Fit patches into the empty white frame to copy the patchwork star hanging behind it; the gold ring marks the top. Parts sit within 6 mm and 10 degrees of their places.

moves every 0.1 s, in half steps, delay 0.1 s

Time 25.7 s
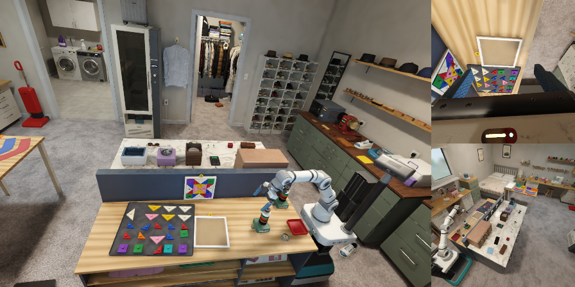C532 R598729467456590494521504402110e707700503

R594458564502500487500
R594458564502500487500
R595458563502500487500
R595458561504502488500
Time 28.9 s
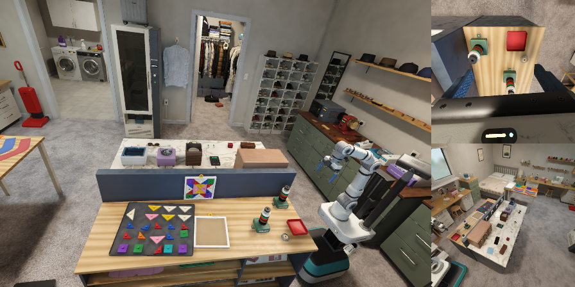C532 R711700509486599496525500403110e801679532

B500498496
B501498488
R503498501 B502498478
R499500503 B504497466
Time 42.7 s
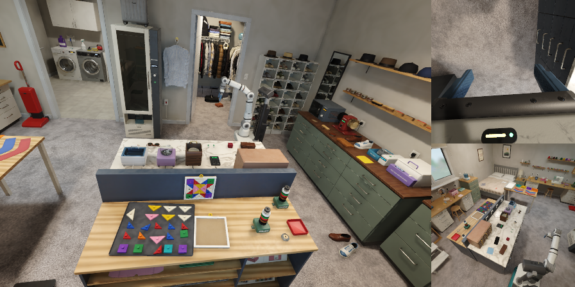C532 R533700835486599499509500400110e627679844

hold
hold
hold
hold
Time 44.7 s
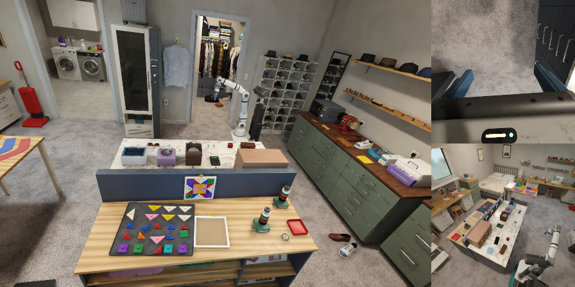C532 R517700833486599499510500400110e611679842

B531500498
B533500499
B535500500
B537500500
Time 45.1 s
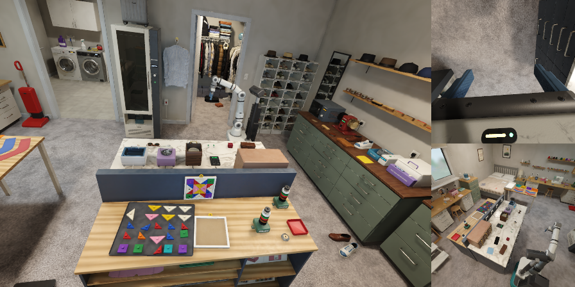C532 R504700831486599498510500400110e598679841

B539500501
B541500501
B542500502
B544500502
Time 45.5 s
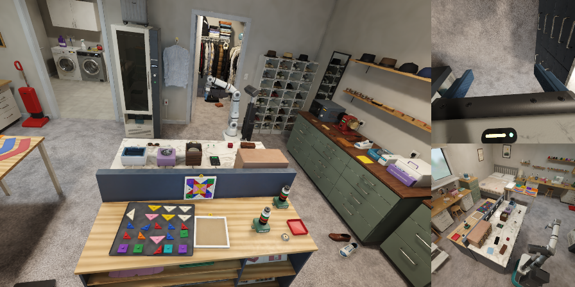C532 R489700829486599498511500401110e582679839

B546500502
B547500502
B548500503
B550500503
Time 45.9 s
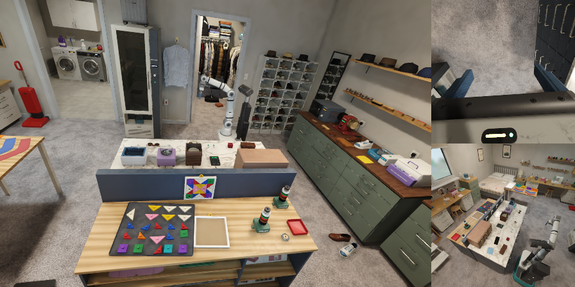C532 R471700826486599498511500401110e564679837

B552501503
B553501504
B554501503
B555501503
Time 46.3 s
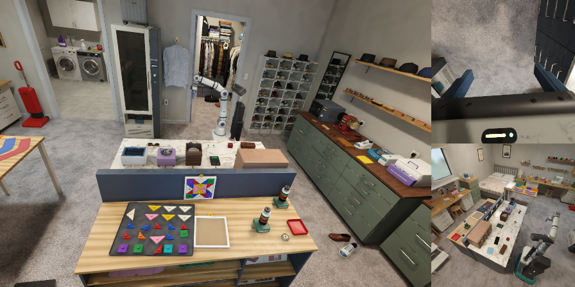C532 R450700822486599498513500401110e544679834

B556501502
B557501502
B558500501
B559500501
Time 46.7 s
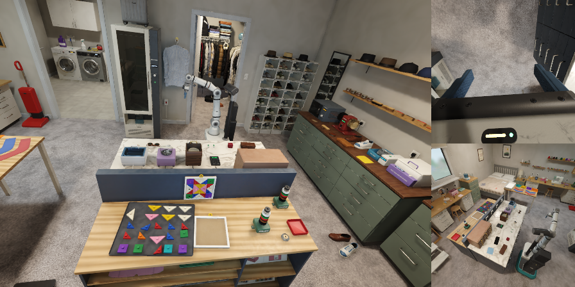C532 R428700817486599498514500401110e521679831

B559500502
B560500503
B561501503
B562501503
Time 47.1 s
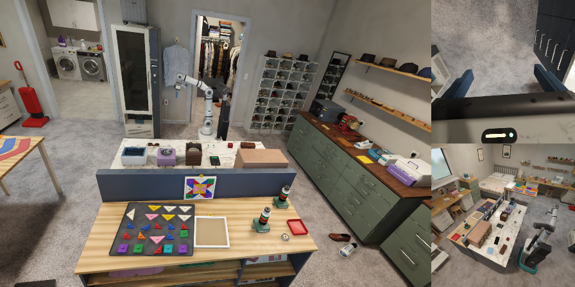C532 R404700813486599498515500401110e498679827

B563501502
B563500502
B563500502
B563500502
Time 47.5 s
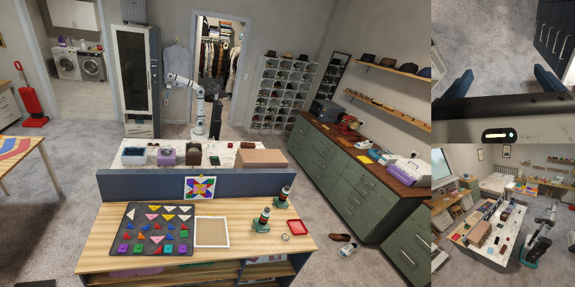C532 R379700807486599498516500401110e472679823

B564501503
B564501502
B564501502
B564500501
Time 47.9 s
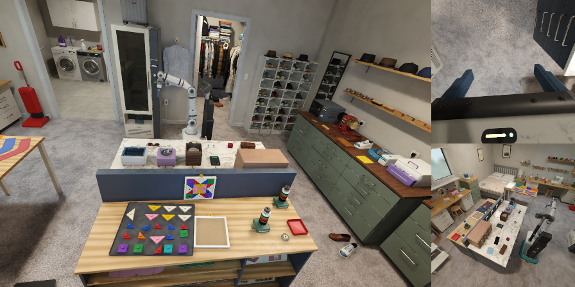C532 R354700801486599497518500402110e447679818

B564500501
B564500502
B564501503
B564501503
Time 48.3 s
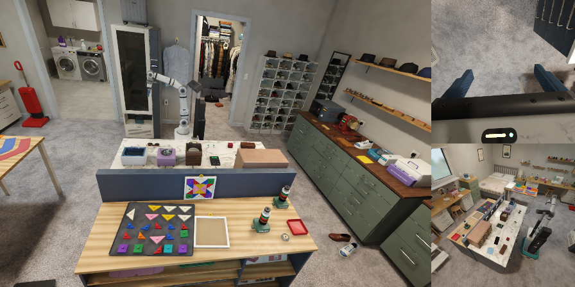C532 R329700795486599497519500402110e422679813

B563501502
B562500501
B562500501
B562500501
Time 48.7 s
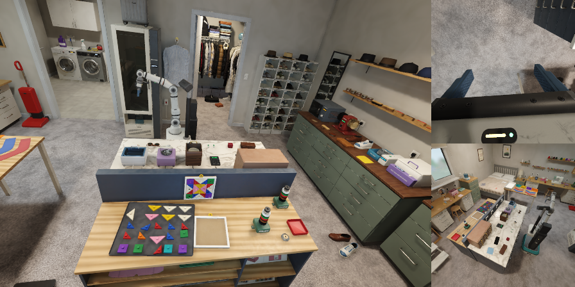C532 R304700788486599497520500402110e396679808

B561500502
B560500502
B559501503
B558501503
